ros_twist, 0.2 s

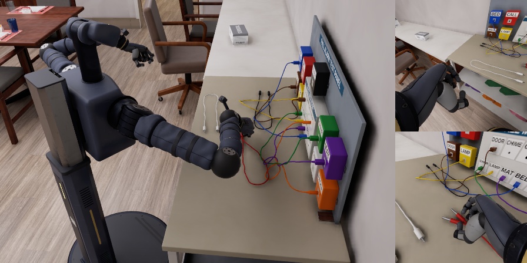R 550 -253 33, 18 48 -86, 94 -35 0, 13, tips 17 27 106, 18 66 108, 7 43 75, -10 40 66, -21 39 60. L 436 250 225, 4 -50 -87, -100 -7 0, 13, tips 17 -27 107, 17 -67 107, 6 -43 74, -10 -40 66, -21 -39 59. Base. Camera -424 -1126 941, 53 63 -57, 75 -66 -4

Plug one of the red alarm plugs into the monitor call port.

right_twist: {linear: {x: 0.015, y: 0.032, z: -0.078}, angular: {x: -0.09, y: 0.01, z: 0.04}}
right_gripper: {position: 0.007}
right_thumb: {thumb_x: 0.000, thumb_y: 0.000, thumb_z: 0.000}
right_index: {index_x: -0.004, index_y: -0.005, index_z: 0.000}
right_middle: {middle_x: 0.000, middle_y: 0.000, middle_z: 0.000}
right_ring: {ring_x: 0.000, ring_y: 0.000, ring_z: 0.000}
right_little: {little_x: 0.000, little_y: 0.000, little_z: 0.000}
left_twist: {linear: {x: 0.000, y: 0.000, z: 0.000}, angular: {x: 0.00, y: 0.00, z: 0.00}}
left_gripper: {position: 0.013}
left_thumb: {thumb_x: 0.000, thumb_y: 0.000, thumb_z: 0.000}
left_index: {index_x: 0.000, index_y: 0.000, index_z: 0.000}
left_middle: {middle_x: 0.000, middle_y: 0.000, middle_z: 0.000}
left_ring: {ring_x: 0.000, ring_y: 0.000, ring_z: 0.000}
left_little: {little_x: 0.000, little_y: 0.000, little_z: 0.000}
cmd_vel: {linear: {x: 0.000, y: 0.000}, angular: {z: 0.00}}
